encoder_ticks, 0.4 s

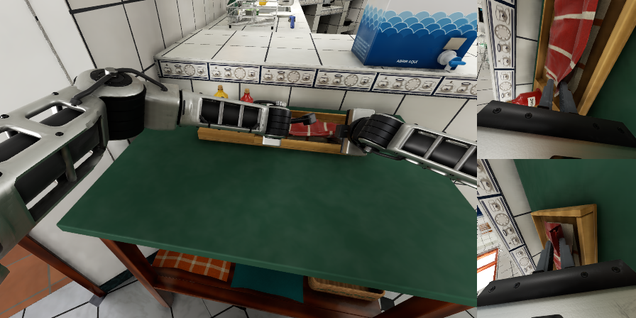R joints 77 31 -90 78 -150 47 -23, 687 -146 805, 83 7 -56, -56 -5 -83, 13. L joints 88 13 -107 73 33 -60 2, 670 58 807, 83 7 -56, -56 -5 -83, 13. Torso joints 274. Base. Head 15 42. Camera 121 21 1154, 72 19 -67, 26 -97 0
2925,2399,1026,2933,341,2579,1788,13,3046,2196,826,2881,2419,1367,2068,13,274,0,0,2048,2217,2526

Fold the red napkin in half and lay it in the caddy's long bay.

2928,2412,1028,2960,338,2593,1794,13,3051,2203,828,2904,2417,1352,2074,13,274,0,0,2048,2216,2526
